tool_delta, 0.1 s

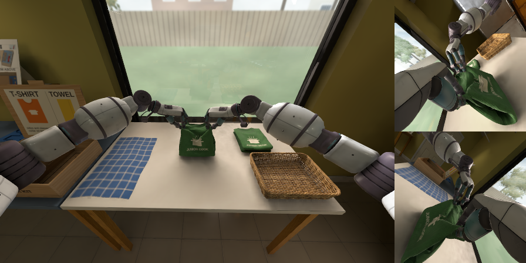R 71 405 629, -28 91 31, -89 -36 26, 0, tips 19 46 154, 28 65 155, 6 62 154. L -87 408 645, 32 92 25, -93 35 -10, 0, tips 21 -45 154, 29 -65 155, 6 -63 153. Base. Head 0 35. Camera 581, 0 57 82, 100 0 0

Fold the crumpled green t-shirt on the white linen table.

R512503473498495497500t505529489i501482493m501491496 L514494474502494500500t503471488i500521491m500506497 B500500500
